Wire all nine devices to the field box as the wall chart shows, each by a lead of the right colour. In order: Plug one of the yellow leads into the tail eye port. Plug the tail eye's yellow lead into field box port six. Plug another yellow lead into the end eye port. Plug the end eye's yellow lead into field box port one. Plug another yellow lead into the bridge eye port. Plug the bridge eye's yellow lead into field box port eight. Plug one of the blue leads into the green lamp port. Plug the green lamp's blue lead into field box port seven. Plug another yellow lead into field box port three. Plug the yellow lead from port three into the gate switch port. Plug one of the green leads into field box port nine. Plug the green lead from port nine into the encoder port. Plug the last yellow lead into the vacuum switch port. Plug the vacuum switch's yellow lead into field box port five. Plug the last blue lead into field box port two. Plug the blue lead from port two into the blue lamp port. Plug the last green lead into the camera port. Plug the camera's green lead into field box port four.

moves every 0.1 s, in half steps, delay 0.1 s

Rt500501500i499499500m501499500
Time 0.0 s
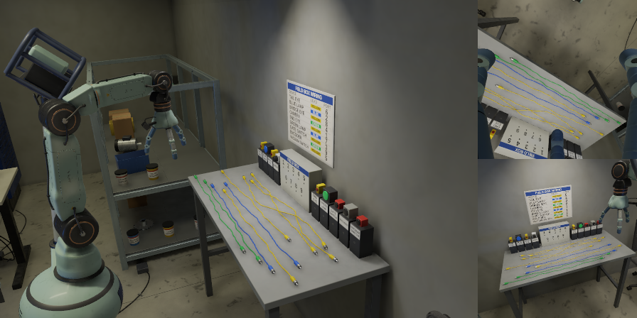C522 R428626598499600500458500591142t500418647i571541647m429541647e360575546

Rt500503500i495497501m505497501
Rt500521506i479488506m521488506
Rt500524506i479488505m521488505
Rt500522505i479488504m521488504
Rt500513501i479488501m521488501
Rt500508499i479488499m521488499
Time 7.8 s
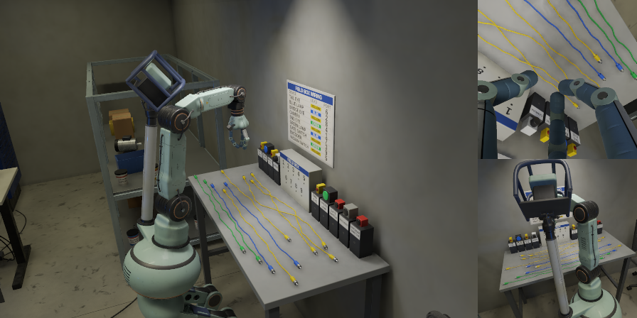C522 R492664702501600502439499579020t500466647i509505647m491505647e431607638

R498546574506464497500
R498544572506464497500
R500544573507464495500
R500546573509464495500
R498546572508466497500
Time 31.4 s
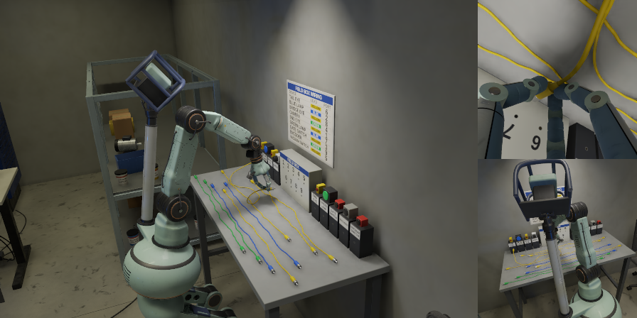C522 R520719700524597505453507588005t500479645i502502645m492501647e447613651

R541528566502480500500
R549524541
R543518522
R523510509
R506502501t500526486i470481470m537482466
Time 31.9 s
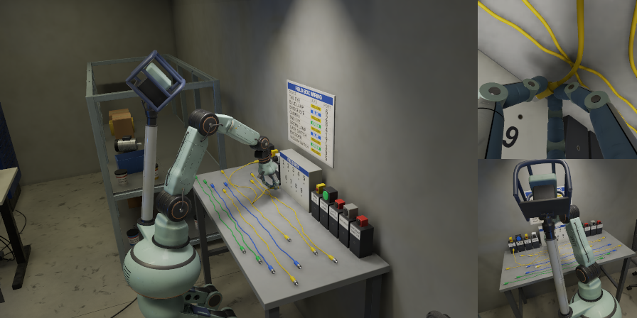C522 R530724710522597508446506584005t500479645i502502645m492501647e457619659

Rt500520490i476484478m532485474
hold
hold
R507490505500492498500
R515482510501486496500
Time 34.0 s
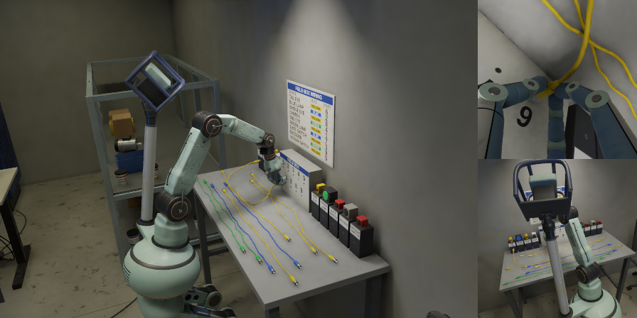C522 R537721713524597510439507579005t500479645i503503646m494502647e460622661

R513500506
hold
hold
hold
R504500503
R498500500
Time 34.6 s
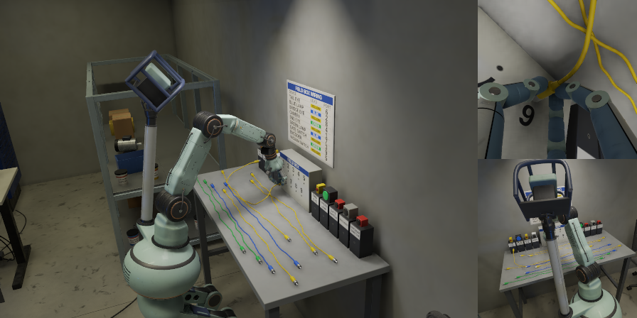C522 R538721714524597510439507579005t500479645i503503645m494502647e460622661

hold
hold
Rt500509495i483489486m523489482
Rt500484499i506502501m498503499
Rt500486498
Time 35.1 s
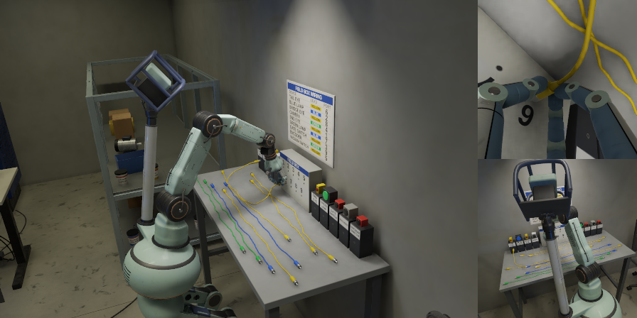C522 R537721714524596510439507579008t500476645i504502645m493501647e460621661

Rt500486498
Rt500493501
Rt500500502
Rt500503502
Rt500504501
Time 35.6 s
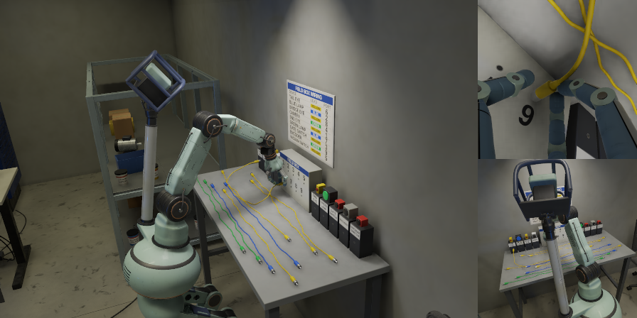C522 R538721714524596510439507579021t500464645i508505646m491504646e460621661

Rt500502501
hold
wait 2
R495480495
R485462488500502500500
R472460466500510500500
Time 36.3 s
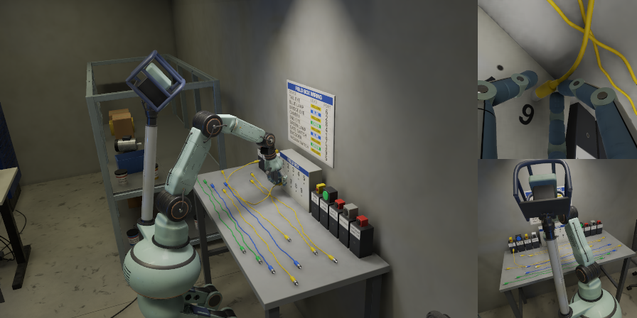C522 R537718713524596510439507579020t500466646i508505646m491504646e458620659

R463466443500520500500
R462472420500528500500
R470478407500530500500
R495488402500532502500
R518496399500532502500
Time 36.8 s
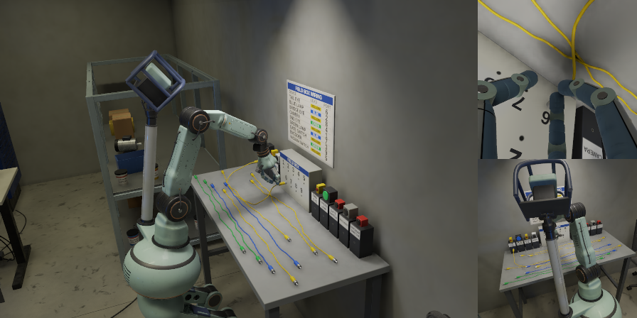C522 R529710694527596506457507590020t500466646i508505646m491504646e445612648

R534502400500532502500
R540502400500530500500
R542502401498530500500
R540502400498530500500
R540504402498530502500
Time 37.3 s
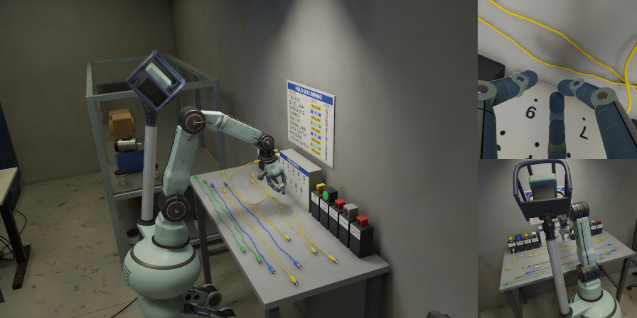C522 R538710667526596499485506599020t500466646i508505646m491504646e447612645

R542504403498530500500
R542504401498530500500
R542504401500530500500
R542502401500532500500
R542502403498530500500
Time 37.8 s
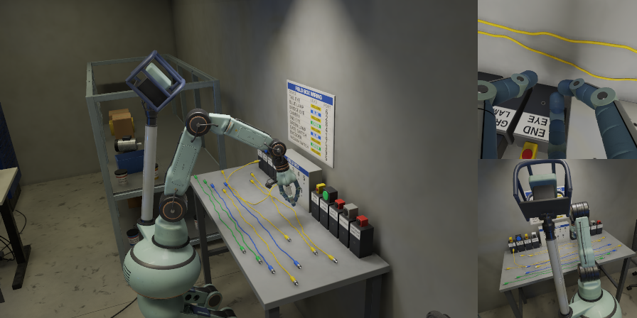C522 R549711640524597492513505599020t500466646i508505646m491504646e456615642

R540504402498530500500
R540504400498530500500
R540502402498530500500
R542502401498530500500
R542504401500530500500
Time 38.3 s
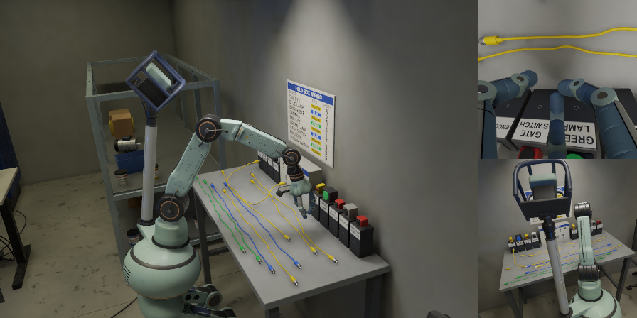C522 R559712613520597485540505591020t500466646i508505646m491504646e468621635

R542506403500530500500
R540512402498530500500
R539520404498530500500
R539528408498530498500
R536534416498528498500
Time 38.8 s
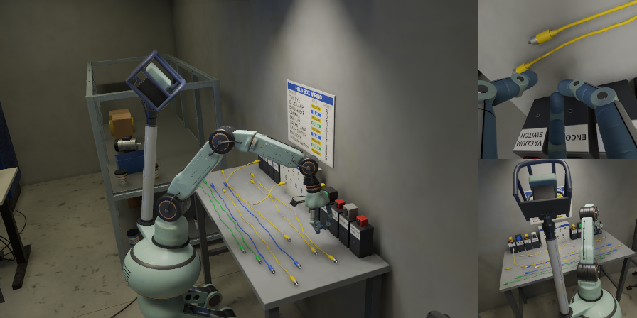C522 R570715586514597481564506576020t500466646i508505646m491504646e483633623

R527530437500522500500
R518524458500514500500
R509514477498508498500
hold
hold
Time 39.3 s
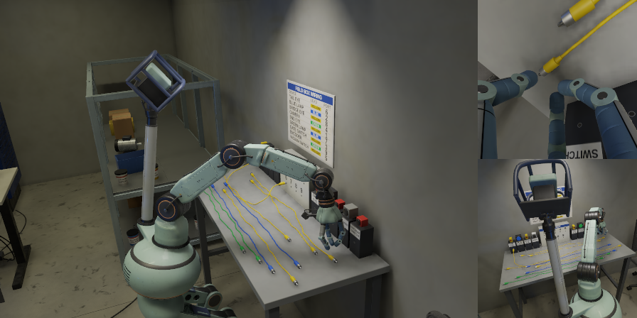C522 R575722573512597478575506566020t500466646i508505646m491504646e489641617

hold
R500520502
R500538502500500502500
R498550502
R500550502500502500500
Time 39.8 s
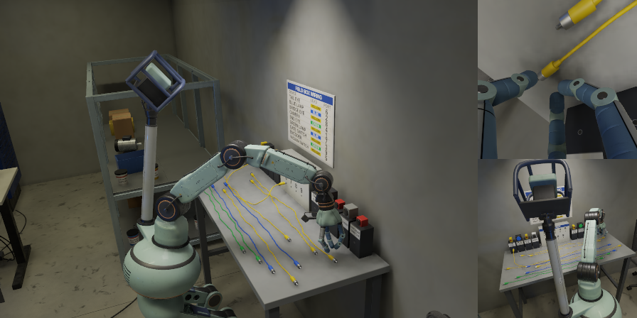C522 R575727574511597478575506566020t500466646i508505646m491504646e490643617

R500542500
R500532500
R500518500
Ri505503504
Ri508506506m502502501
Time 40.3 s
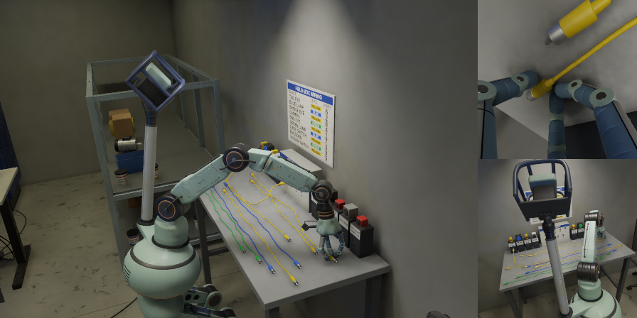C522 R575734574511597478576506565017t500466646i505503644m491504646e492644617

Rt500501501i509507506m502503502
Rt500504500i499500502m504499500
Rt500505500m505498500
Rt500506500i498499502
Rt500505500
R498514498502500502500t500505500i499501501m505499499
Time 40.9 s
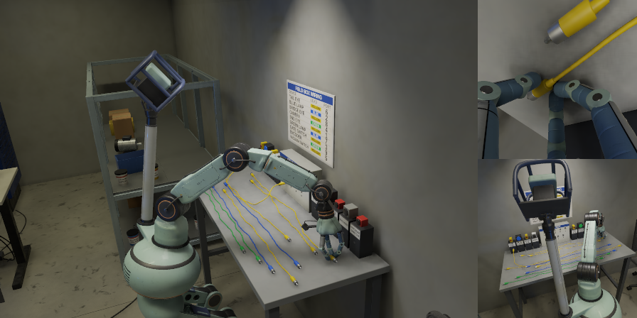C522 R575734574512597478576506565011t500472647i504501646m492503648e491644617

Rt500503500
Rt500512495i486493490m519492488
Rt500523488i473486476m531484474
Rt500531482i465481463m540480460
R496512497m539481462
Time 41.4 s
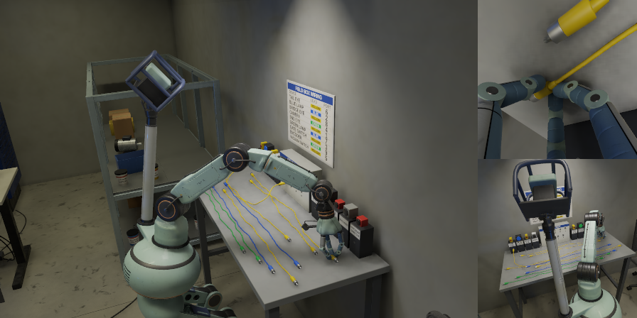C522 R576734574512597478576505565006t500477645i503500645m493501646e492644617

Ri466482465
hold
hold
R498490498
R498468500
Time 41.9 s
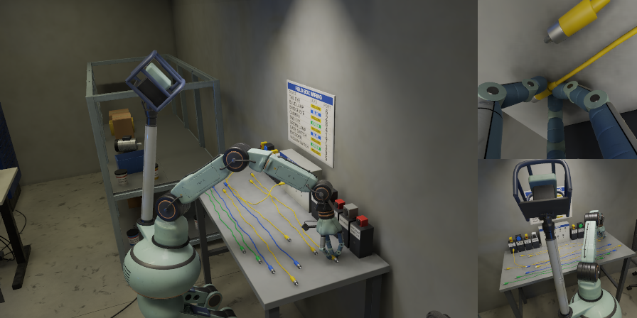C522 R575734574511597478576506565005t500478645i502500645m493501646e491644617

R497448506500498500500t500525486i468483468m536482466
R490444513500496500500t500520490i474486477m531485475
R479454523500484500500t500519491i475486478m530486476
R467470532500472502500
R458478541500466502500
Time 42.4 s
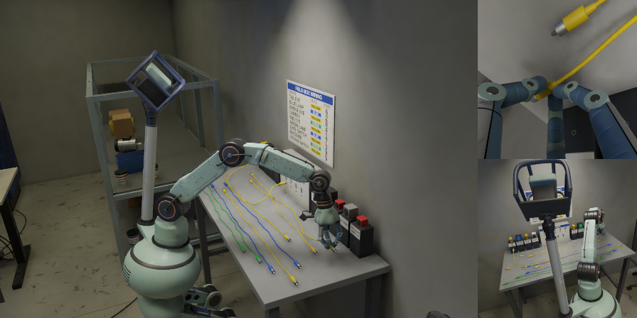C522 R572722578513597479570506571005t500478645i502500645m493501647e485635621

R453482546500464500500i474486478
R451484548500464500500
R449484548500464502500t500521490i473485476m532485474
R451484546502464502500t500520490i473486477m531485475
R453484546502464500500t500521489i473485475m532485473
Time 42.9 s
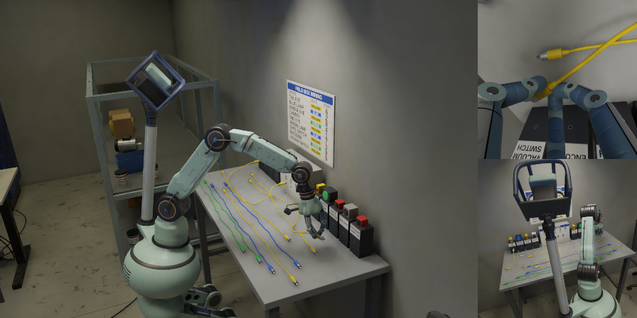C522 R559717590519597484542506591005t500478645i503500645m493501647e470623628

R453486546500464500500t500524487i470484471m535483469
R455488548500464502500t500523488i470484472m534484470
R461490549500464502500t500520491i474486478m530486476
R467494552502464502500t500522488i471485473m533484471
R472500555502464502500t500521489i472485475m532485473
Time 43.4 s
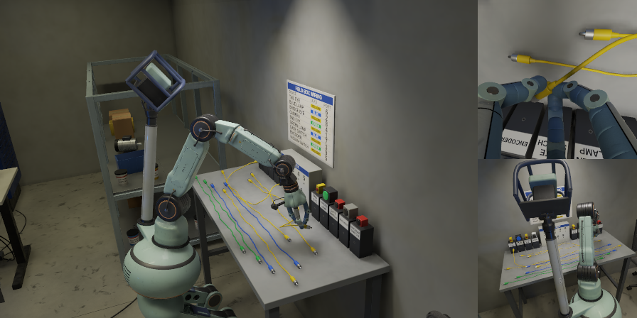C522 R548714604523597492509507599005t500478645i503500645m493501647e458615634

R478502558502464500500t500520491i474486478m530486476
R486506559500464500500
R492510559500464500500t500520490
R497514564502464500500
R501518567502464500500
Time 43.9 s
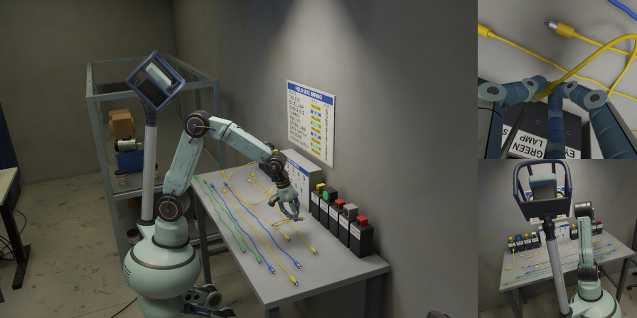C522 R543716620524597500475506597005t500478645i503500645m493501647e453614637

R503520565500464500500
R510520562500466500500
R526524558500472500500
R542528550502482500500
R548526535502490500500t500521489i472485475m532485473
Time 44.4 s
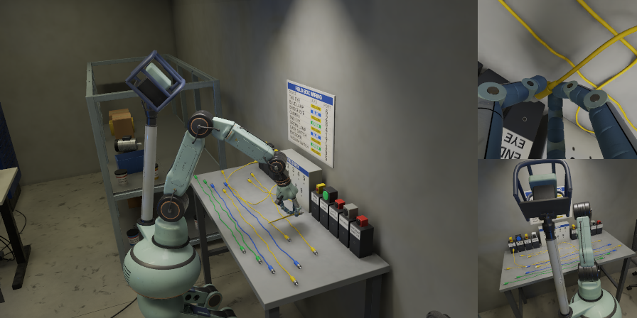C522 R547722637523597507447506585005t500478645i503500645m493501647e460617640

R542520520t500524487i469484471m535483469
R523510509t500527484i467482466m537482464
Rt500522489i471485474m532484472
Rt500519491i474486478m530486476
hold
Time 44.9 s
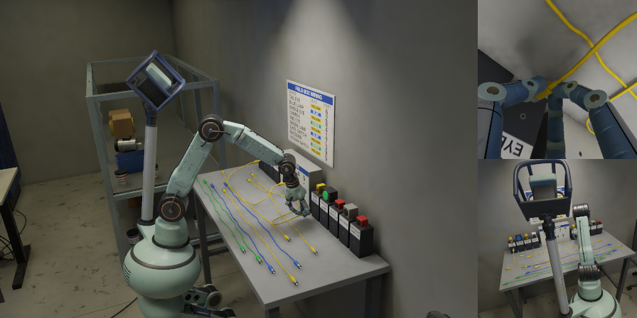C522 R554725641523597508445506583005t500478645i503500645m493501647e465620640

hold
Rt500520490
hold
hold
R500500498
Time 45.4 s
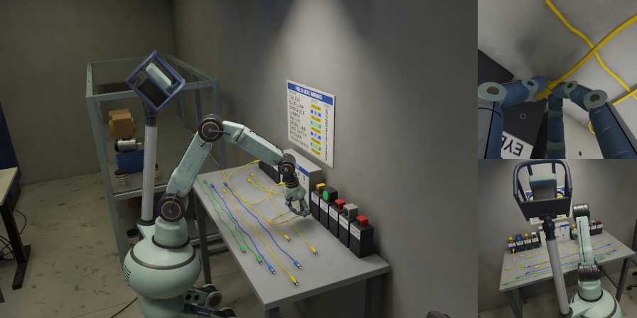C522 R554725641523597508445506583005t500478645i503500645m493501647e465620640

hold
hold
hold
R505490509500498498500
R512482518501494496500
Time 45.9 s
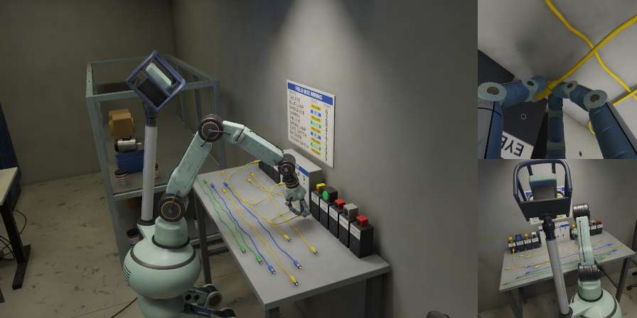C522 R555724641523597508445506583005t500478645i503500645m493501647e465620640

R516484516
R515492512500498498500
R509496505
hold
R500500500
